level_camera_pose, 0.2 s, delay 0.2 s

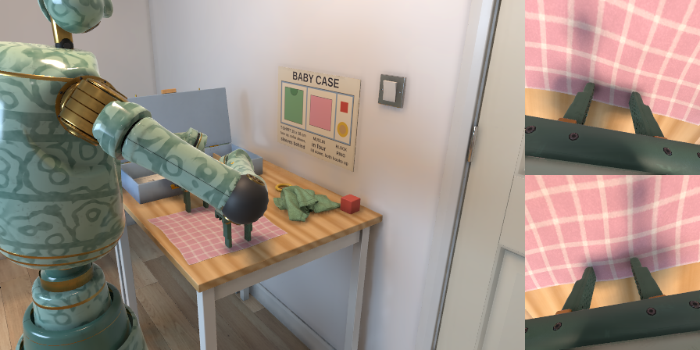R -66 572 1004, 0 100 1, 82 -1 57, 50. L -208 574 1219, 0 100 0, -83 0 -56, 50. Base. Camera 592, 0 36 93, 100 0 0
R484643501500600501582499557050 L448644555500600500417500444050 B500500500

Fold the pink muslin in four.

hold
